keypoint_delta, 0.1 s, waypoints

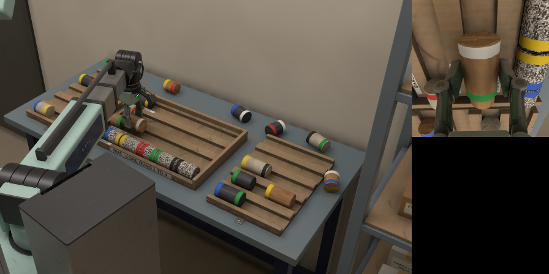R -238 1039 1490, 0 100 0, -56 0 -83, 47. Base. Camera 1082, 1 60 80, 100 -1 0

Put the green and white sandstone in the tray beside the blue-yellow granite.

R496523501493500492507500511 B500500500
